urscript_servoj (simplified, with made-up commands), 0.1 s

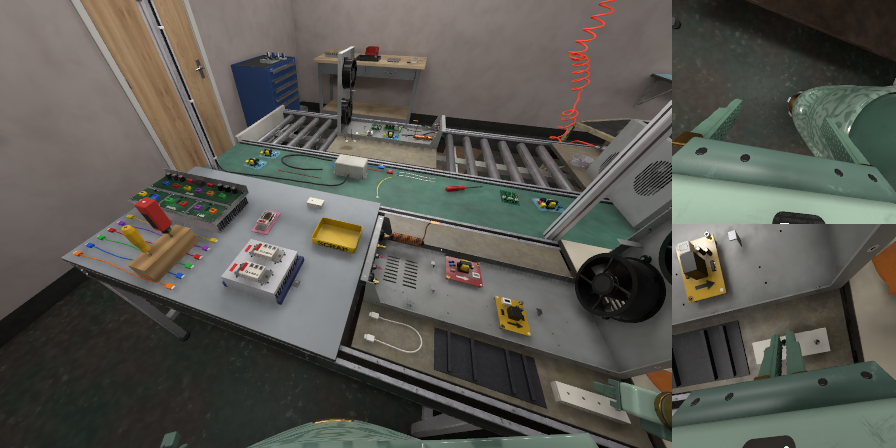R joints 5 101 -80 104 -38 -20 -21, 187 -594 871, 40 -14 -91, -34 -94 0, 8. L joints -16 55 -63 92 -28 -33 -80, 111 325 674, 37 -11 -92, -26 -97 1, 110. Torso joints 431. Base. Head -2 45. Camera 118 -3 1471, 71 -2 -71, -3 -100 0
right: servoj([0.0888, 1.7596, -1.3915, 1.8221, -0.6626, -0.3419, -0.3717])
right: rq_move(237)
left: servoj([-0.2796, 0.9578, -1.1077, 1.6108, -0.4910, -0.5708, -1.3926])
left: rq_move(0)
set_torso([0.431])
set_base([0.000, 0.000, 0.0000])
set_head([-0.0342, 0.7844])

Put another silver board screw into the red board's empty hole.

right: servoj([-0.1123, 1.7545, -1.0847, 1.8931, -0.1991, -0.3730, -0.7762])
right: rq_move(246)
set_base([0.000, 0.000, 0.0003])
